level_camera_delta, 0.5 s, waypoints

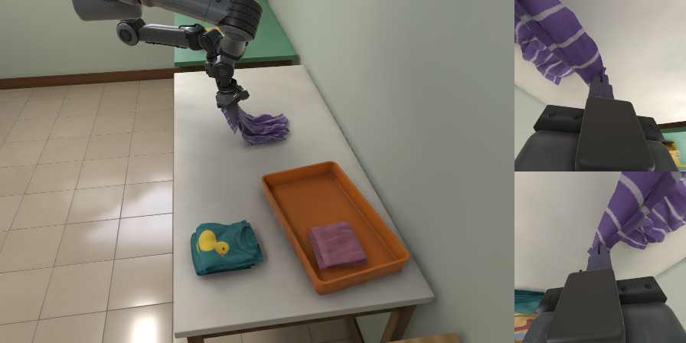R -79 800 1286, 15 99 2, 58 -10 81, 2. L -134 788 1493, 16 99 3, -80 11 59, 2. Base. Camera 933, 0 63 78, 100 0 0

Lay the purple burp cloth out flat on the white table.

R395560482497500515501 L385571484498500516501 B500500500
